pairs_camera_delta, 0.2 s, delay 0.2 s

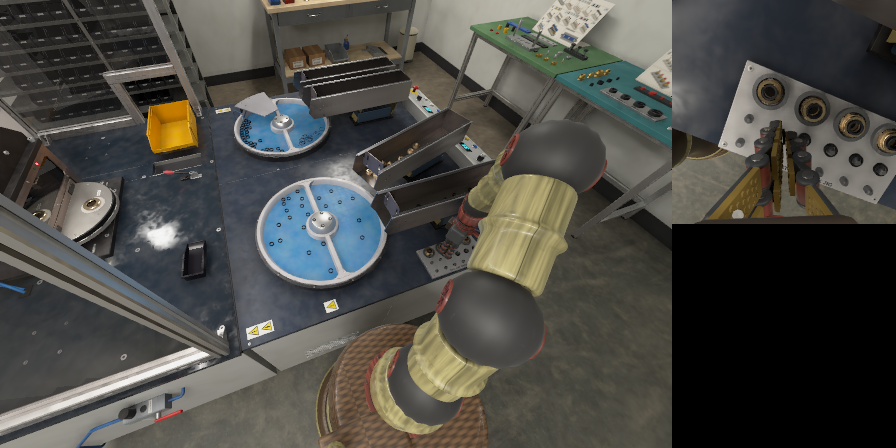R 411 104 982, 0 59 81, 71 -57 41, 2. Base. Camera 903, 0 -58 -81

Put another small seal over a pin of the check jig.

position x=+0 y=-5 z=-6 rotation rx=-0.1 ry=+0.0 rz=+0.0 grip=-2 | base forward=+0 left=+0 turn_left=+0.0
